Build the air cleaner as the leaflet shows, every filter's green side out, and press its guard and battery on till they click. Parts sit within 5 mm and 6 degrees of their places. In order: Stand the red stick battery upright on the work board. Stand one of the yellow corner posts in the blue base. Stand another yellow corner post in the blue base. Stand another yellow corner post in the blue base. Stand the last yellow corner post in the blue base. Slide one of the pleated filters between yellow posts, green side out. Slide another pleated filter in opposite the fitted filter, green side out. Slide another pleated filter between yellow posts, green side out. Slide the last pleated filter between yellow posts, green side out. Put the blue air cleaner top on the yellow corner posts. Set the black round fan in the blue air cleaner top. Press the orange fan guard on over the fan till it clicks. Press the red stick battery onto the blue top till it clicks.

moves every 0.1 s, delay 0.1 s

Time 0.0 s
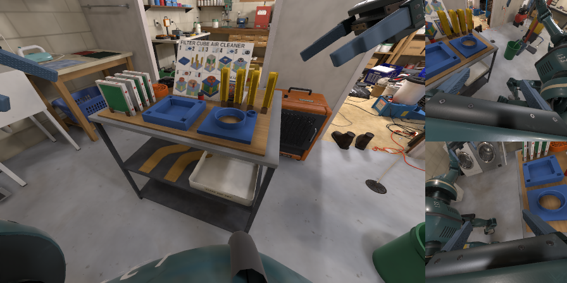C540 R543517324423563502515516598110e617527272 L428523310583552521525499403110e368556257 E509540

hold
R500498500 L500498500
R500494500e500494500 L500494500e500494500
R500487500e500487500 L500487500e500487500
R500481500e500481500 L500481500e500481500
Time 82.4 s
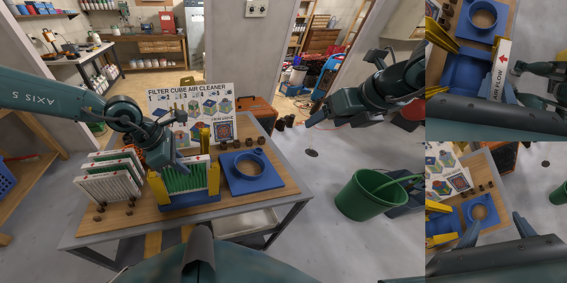C541 R572560335497583555600500505070e630540262 L482589320546588509519500402019e398505283 E496541

L500516500e500511507
L500512500e500509505
L500506500e499504502
Le500502501
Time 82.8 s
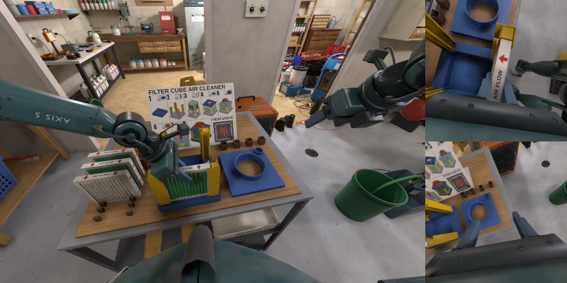C541 R572560335497583555600500505070e630540262 L482597319546588509519500402019e398510287 E496541

hold
L499501500
L499501500500500500514
hold
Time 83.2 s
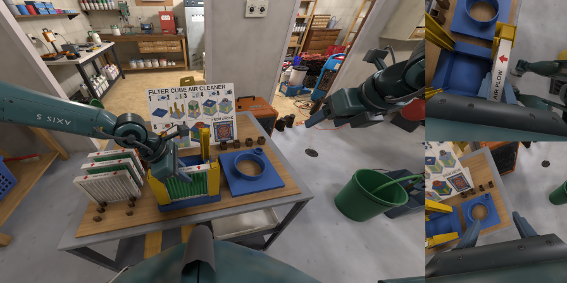C541 R572560335497583555600500505070e630540262 L482598320546588509520500402021e398511287 E496541

hold
hold
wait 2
L500491500
L501481500
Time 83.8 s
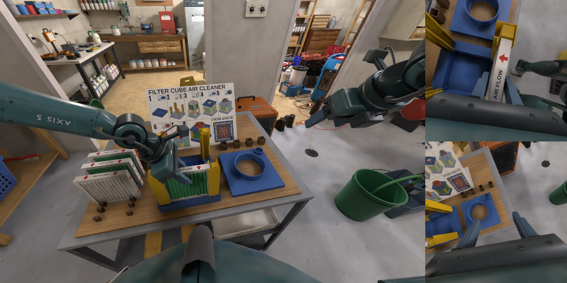C541 R572560335497583555600500505070e630540262 L482598320546588509520500402033e398511287 E496541

L501470500
L498463500
L492459499
L484460498500500500503
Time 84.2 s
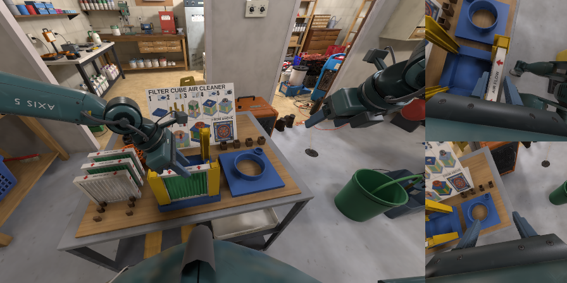C541 R572560335497583555600500505070e630540262 L482586319546588509520500402033e395507282 E496541

L472467496e473503472
L463476495
L461485494
L466491495
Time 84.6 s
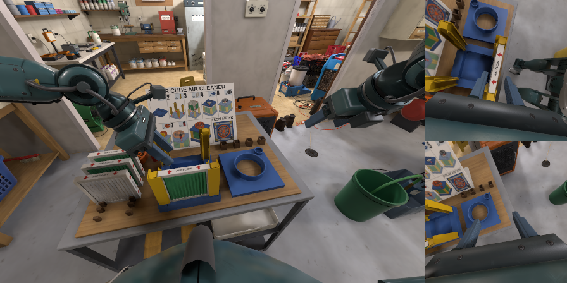C541 R572560335497583555600500506070e630540262 L470571318546588510520501402036e385507270 E496541

L475496496
L484498498
L492499499
hold
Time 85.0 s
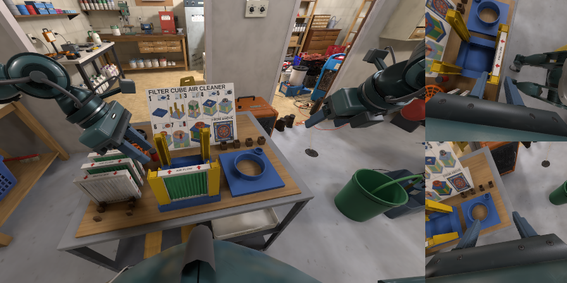C541 R572560335497583555600500505070e630540262 L459569316546588510520501402036e378511261 E496541

hold
hold
hold
L496499502
L489498503501498501500
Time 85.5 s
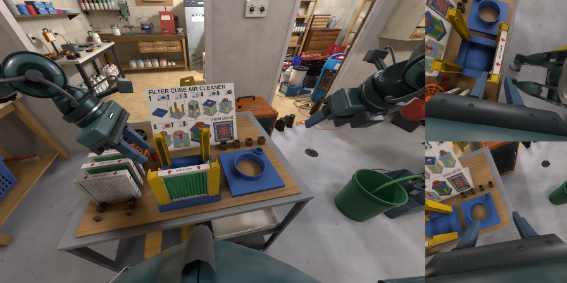C541 R572560335497583555600500505070e630540262 L458569316545589510520501402036e377511261 E496541

L482497505502497502500
L475495506502496503500
L467494508503495503500e492501480
L461494507503493504500e491502476
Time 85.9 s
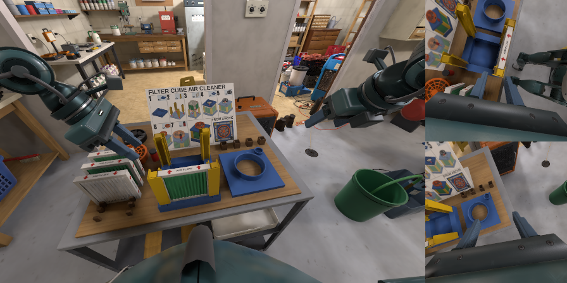C541 R572560335497583555600500506070e630540262 L451567318543589513523503403036e375512257 E496541

L457493505503493504500e490506474
L454493503503493503500e489510472
L451494501503492503500e489513471
L451497498502492502500e490517473
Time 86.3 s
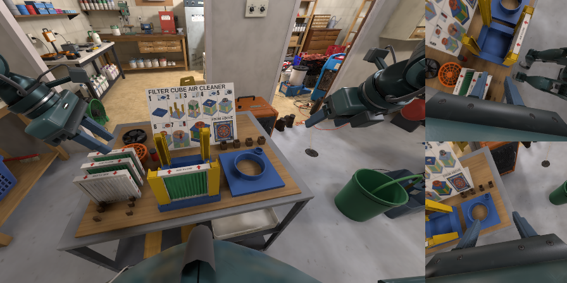C541 R572559335497583555600500505070e630540262 L433564321537590522533509406036e371515246 E496541

L453500495501493501500e490522474
L457504493500495500500e491527477
L462507492500496499500e493530482
L468511492499497498500e494533485
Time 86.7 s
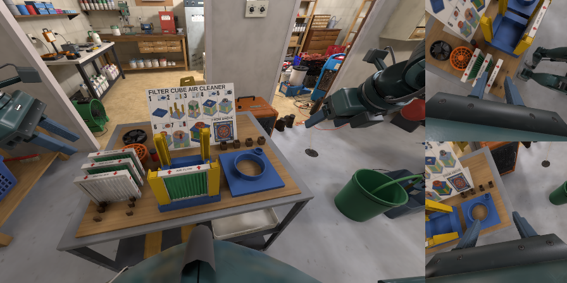C541 R572560335497583555600500506070e630540262 L412564319533590527542512410036e366525234 E496541

L476514493498499497500e496533492
L483516495498502497500
Re499501501 L490517497498504497500e499534502
L496517498498505497500e501535508
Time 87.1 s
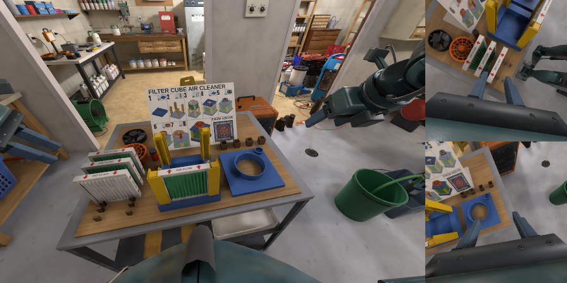C541 R572559335497583555600500505070e630540262 L401569316537589526544508411036e364539230 E496541

L503516501498507497500e502531512
L507516503498508498500e503525514
L509512505498508498500
L511510505498508499500
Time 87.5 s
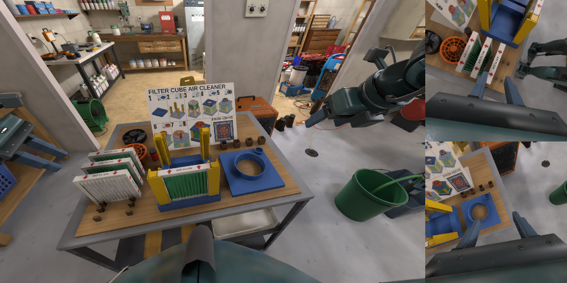C541 R572559335497583555600500505070e630540262 L401576316543588520536504407036e365552235 E496541

L511508505499508500500
L511506505499508500500e505511516
L510504505499507500500e504507514
L508502504499505500500e503505511
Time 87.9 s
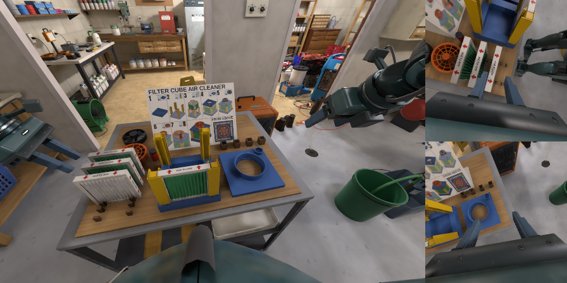C541 R572560335497583555600500505070e630540262 L406580318546588512523501403036e368561244 E496541

L505502502500503500500
L503501501500502500500
hold
hold
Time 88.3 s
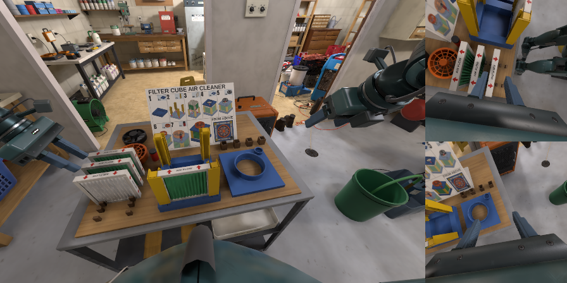C541 R572559335497583555600500505070e630540262 L408581319547588509519500402036e368561246 E496541

L501507502
L503514503
L506521503
L507523503500499500500
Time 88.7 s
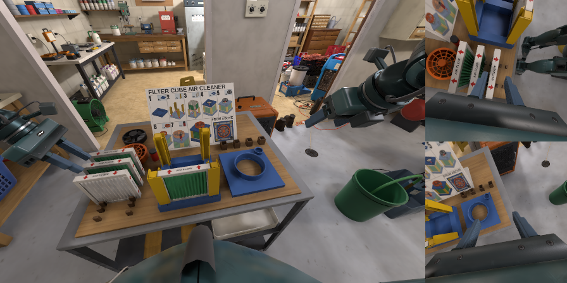C541 R572559335497583555600500505070e630540262 L409584320547588509519500402036e369563247 E496541

L505519503
L503512502
L502506501
hold
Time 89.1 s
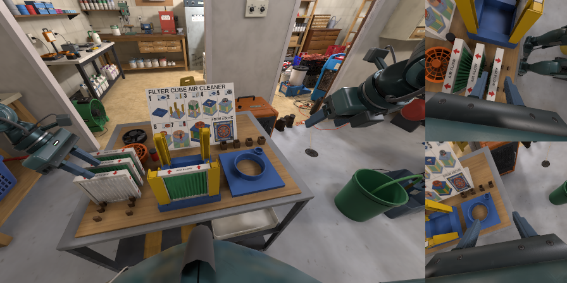C541 R572559335497583555600500505070e630540262 L411592321547588509520500402036e369565246 E496541

hold
hold
hold
L497506499
L496512499501499501500
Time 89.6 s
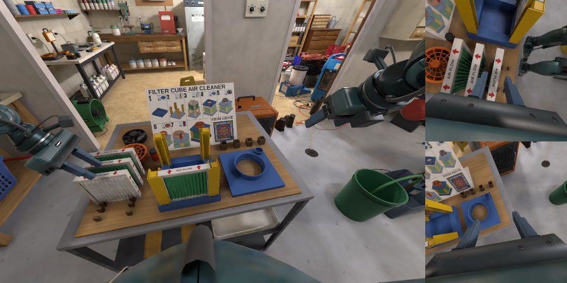C541 R572559335497583555600500505070e630540262 L411592321547588509520500402036e369565246 E496541

L500519500
L505523501
L507524501
L507521501
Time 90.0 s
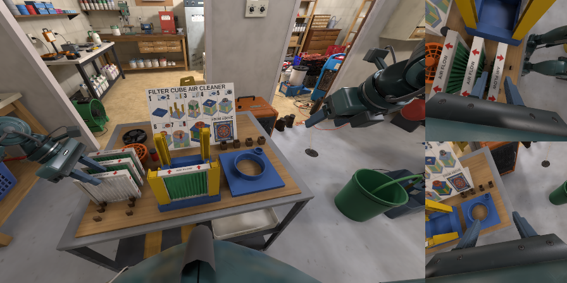C541 R572559335497583555600500505070e630540262 L411601321546588510521501402036e369567244 E496541

L506516501
L505511500
L502506500
hold
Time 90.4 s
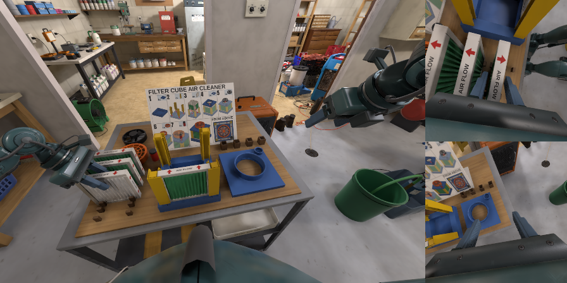C541 R572559335497583555600500505070e630540262 L414607321546588510521501402036e370569244 E496541

L500500500
hold
L500499500500500500482
hold
hold
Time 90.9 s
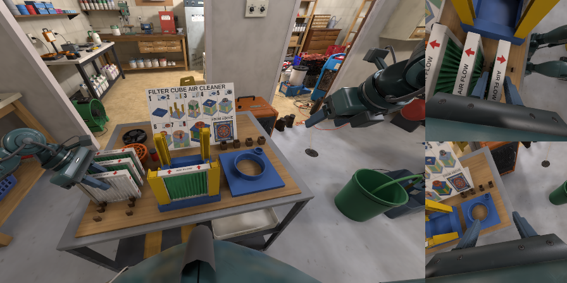C541 R572559335497583555600500505070e630540262 L414607321546588510521501402029e370570244 E496541

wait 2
L500500500500500500497
hold
L500500500500500500496
L500500500500500500508
L500499500
L500491500
L500480500
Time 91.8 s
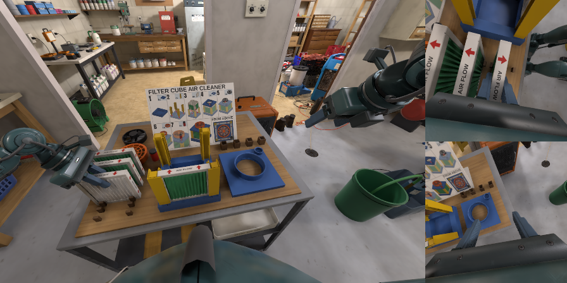C541 R572559335497583555600500505070e630540262 L414607321546588510521501402019e371570244 E496541

L501470501
L504463501
L512457503
L520455505
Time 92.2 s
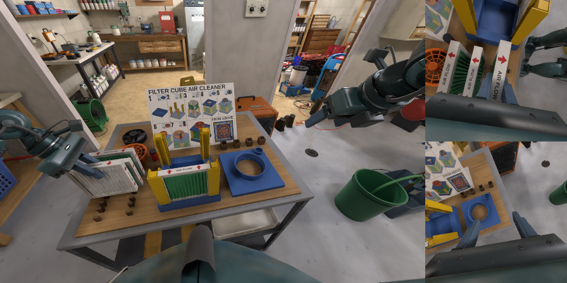C541 R572559335497583555600500505070e630540262 L415593322545588511521501402020e370567246 E496541

L526456507
L528457509e511493536
L530459512500500500500e511487536
L531462514e512481536
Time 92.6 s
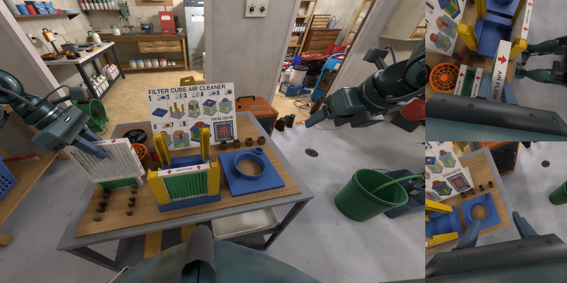C541 R572559335497583555600500505070e630540262 L426574325546588510521501402020e374565259 E496541

L534465517500500500500e514478536
L536469521e518476537
L537474525e520474535
L538479528501500500500e525478535
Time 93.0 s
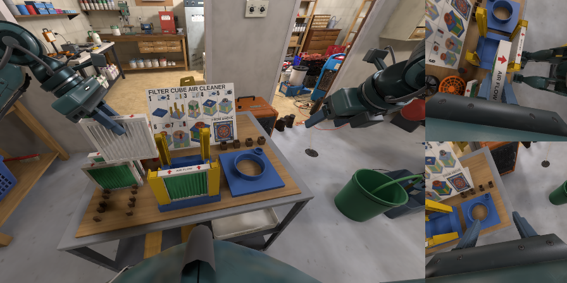C541 R572560335497583555600500505070e630540262 L441560333546588510521500402020e380556276 E496541

L538485531
L538490534
L538494535501499500500
L537498535
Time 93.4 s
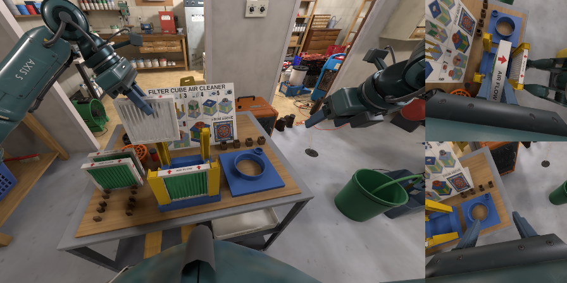C541 R572560335497583555600500505070e630540262 L457554347546588509520500402020e393548291 E496541

L533501533
L528504530
L519506522
L511507513
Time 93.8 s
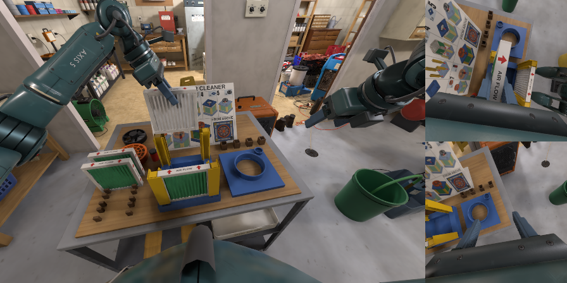C541 R572560335497583555600500505070e630540262 L471555360546588510521500402020e408544301 E496541

L504504506
L501502502
hold
hold
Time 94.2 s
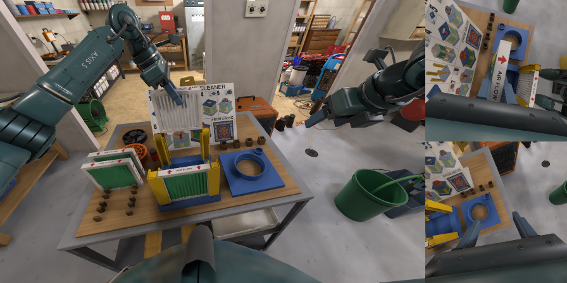C541 R572560335497583555600500505070e630540262 L473556362546588510521501402020e412544302 E496541

hold
L498505500
L497510500499500499500
L497513500
L499513500
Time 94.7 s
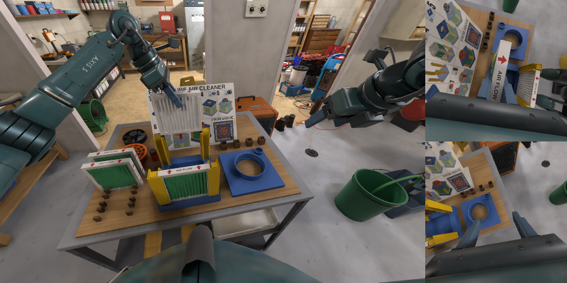C541 R572560335497583555600500505070e630540262 L472559362546588510521500402020e411546302 E496541

L500515500
L500520500
L500529500
L500535500500500499500
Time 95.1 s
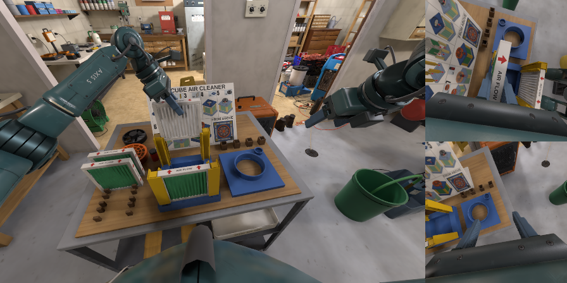C541 R572560335497583555600500505070e630540262 L472569362546588510521500402020e409551300 E496541

L500538500
L500538499
L500538499
L500536500
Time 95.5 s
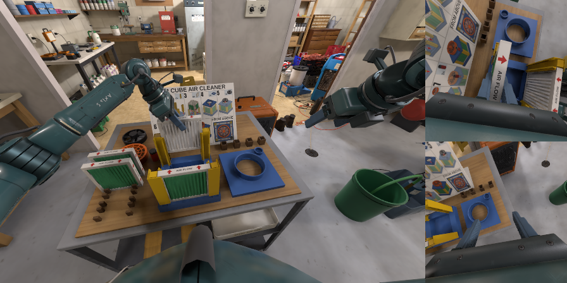C541 R572560335497583555600500505070e630540262 L472583362547588510521499402020e407558298 E496541

L500530500
L500523500
L500517500
L500512500
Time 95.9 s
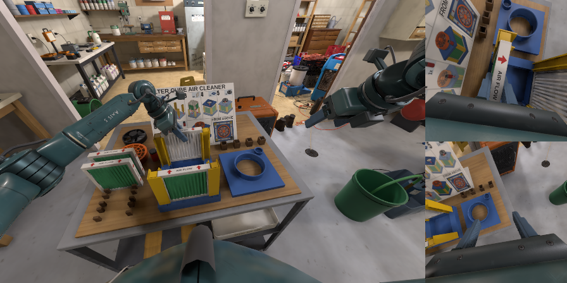C541 R572560335497583555600500505070e630540262 L472595362547588510521499402020e407564296 E496541

L500506499
L500502500
hold
hold
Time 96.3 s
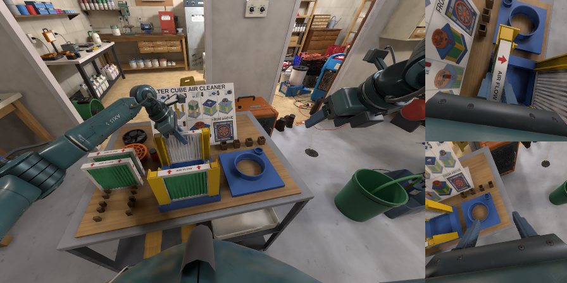C541 R572560335497583555600500505070e630540262 L472598363547588510521499402020e407566296 E496541

L500501500500501500514
hold
L500500500500500500500
hold
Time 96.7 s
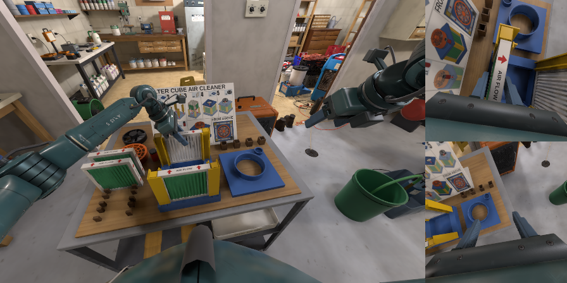C541 R572560335497583555600500505070e630540262 L472598362547588509521499402034e407566296 E496541

hold
L500500500
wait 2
L500490500
L500480500
L500471500
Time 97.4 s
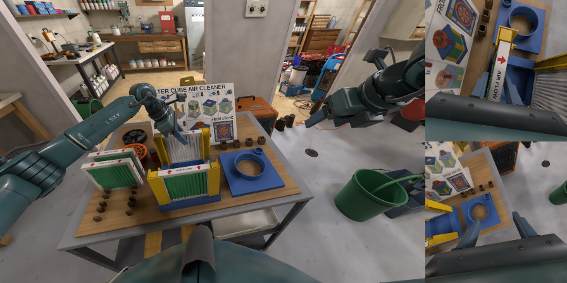C541 R572560335497583555600500505070e630540262 L472595362547588510521500402034e407565296 E496541

L499468500
L495466499
L488466498500500500503
L474475494
